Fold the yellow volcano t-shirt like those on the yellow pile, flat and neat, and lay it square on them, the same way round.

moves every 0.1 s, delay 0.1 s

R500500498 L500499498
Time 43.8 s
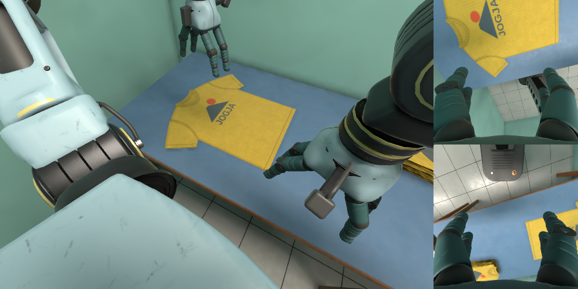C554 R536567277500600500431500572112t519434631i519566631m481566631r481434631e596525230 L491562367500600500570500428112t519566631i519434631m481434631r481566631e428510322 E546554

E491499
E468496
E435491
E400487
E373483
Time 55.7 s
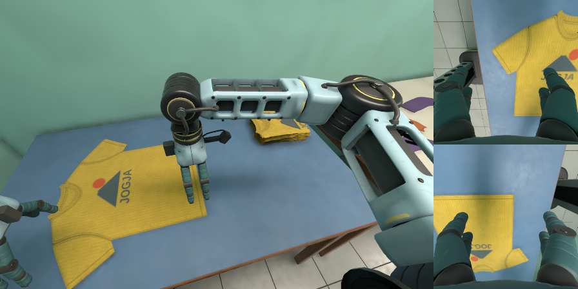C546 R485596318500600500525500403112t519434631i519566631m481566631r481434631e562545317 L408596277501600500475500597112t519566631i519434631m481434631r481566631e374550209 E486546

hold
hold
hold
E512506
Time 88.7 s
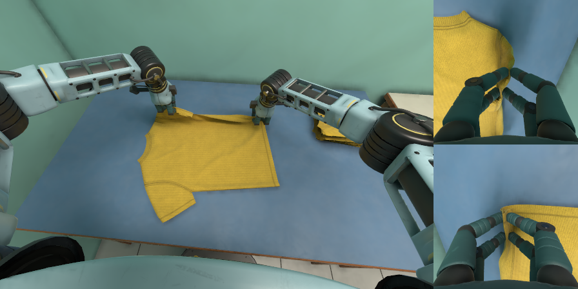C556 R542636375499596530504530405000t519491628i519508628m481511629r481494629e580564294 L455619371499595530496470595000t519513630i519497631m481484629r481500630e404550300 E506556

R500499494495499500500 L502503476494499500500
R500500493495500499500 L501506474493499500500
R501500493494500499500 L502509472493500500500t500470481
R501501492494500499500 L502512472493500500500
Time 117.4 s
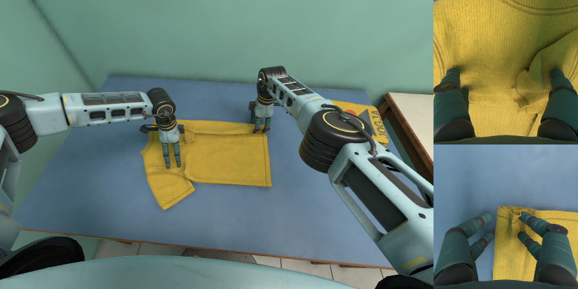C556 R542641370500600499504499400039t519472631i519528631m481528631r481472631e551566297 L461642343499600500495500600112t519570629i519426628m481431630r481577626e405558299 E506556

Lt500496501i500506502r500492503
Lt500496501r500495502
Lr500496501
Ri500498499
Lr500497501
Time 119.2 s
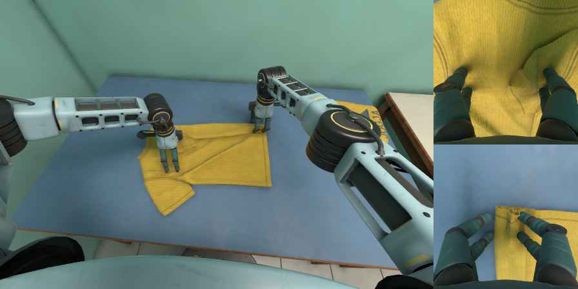C556 R542641370500600500504500400038t519472631i519526631m481527631r481472631e555566297 L460642337500600501495499600112t519566631i519434631m481434631r481566631e401558297 E506556

Ri500503500m500501500 L499501493
hold
Ri500503500
hold
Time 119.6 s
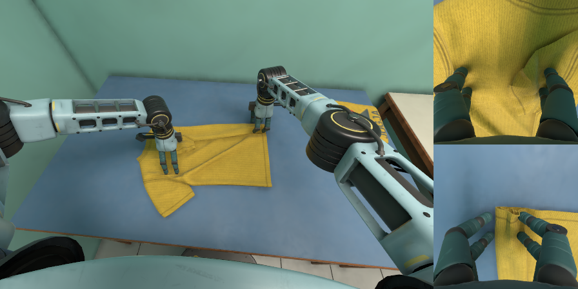C556 R542641370500600500504500400039t519472631i519527631m481527631r481472631e555566297 L459642335500600501495499600112t519567631i519434631m481434631r481566631e400558296 E506556

Ri500503501 Lt500498500
Lt500497500
Rm500501501
R501499497
R501496497 Lm500501500
R502493495 Lt500499501
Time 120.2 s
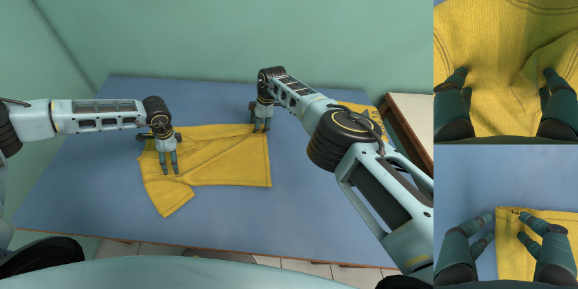C556 R542641370500600500504500400040t519472631i519528631m481527631r481472631e557566297 L459642335500600501495499600112t519565631i519434631m481434631r481566631e400558296 E506556

R502490493
R501489491i500501500
R501491489i500499500
R501495487i500498499m500500499
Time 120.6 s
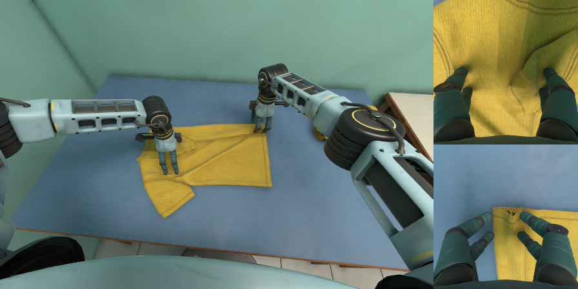C556 R542638368500600500504500400041t519472631i519529632m481528632r481472631e566565297 L459642335500600501495499600112t519566631i519434631m481434631r481566631e400558296 E506556

R501499486
R501503487
R501506489
R501506491
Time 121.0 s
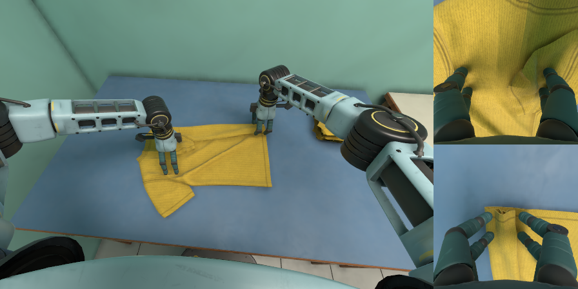C556 R542639364500600500504500400039t519472631i519527631m481528631r481472631e573565296 L459642335500600501495499600112t519566631i519434631m481434631r481566631e400558296 E506556

R501505491 Lm500499500
R501502490
R501501489
R501500488 Lt500499500
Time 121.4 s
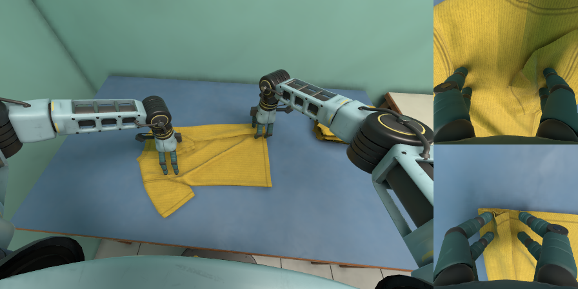C556 R542640361500600500504500400039t519472631i519527631m481528631r481472631e576566295 L459642335500600501495499600112t519566631i519434631m481433631r481566631e400558296 E506556

R501499487
R500499487
R501499487 Lt500500501m500501501
R500499487
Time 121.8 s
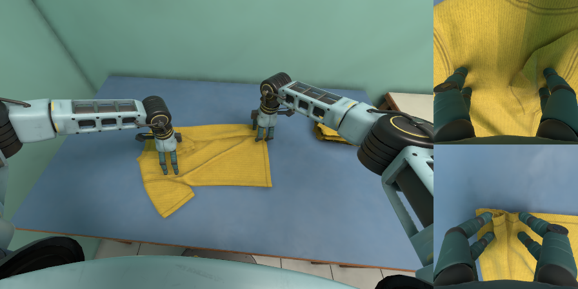C556 R542640358500600500504500400039t519472631i519527631m481528631r481472631e581566293 L459642335500600501495499600112t519566631i519434631m481433631r481566631e400558296 E506556

R501500487
R500500487
R501500487 Lr500497502
R501499487 Lt500499500
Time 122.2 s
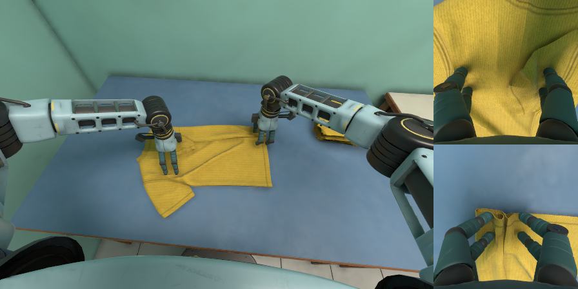C556 R542640354500600500504500400039t519472631i519527631m481528631r481472631e584566292 L459642335500600501495499600112t519566632i519434631m481434632r481566631e400558296 E506556

R501499487 Lm500500499
R501499487
R501499488
R500499490 Lt500499500r500498501
